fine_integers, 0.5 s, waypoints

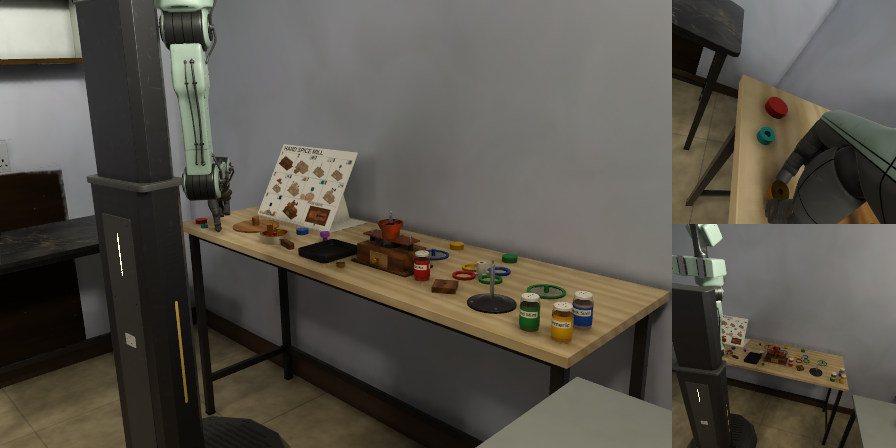R 412 369 840, 0 0 -100, 61 79 0, 9, tips 20 36 148, 21 74 150, 8 52 82, -13 49 73. Base. Camera -937 -1375 1391, 73 64 -25, 65 -76 -3
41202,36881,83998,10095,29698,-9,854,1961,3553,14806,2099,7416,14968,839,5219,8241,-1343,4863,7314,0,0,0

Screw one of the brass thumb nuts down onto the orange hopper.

41327,35957,86870,10192,29748,18,0,2085,4924,14440,2301,6110,14559,845,5341,7628,-1347,5070,6762,5,0,12
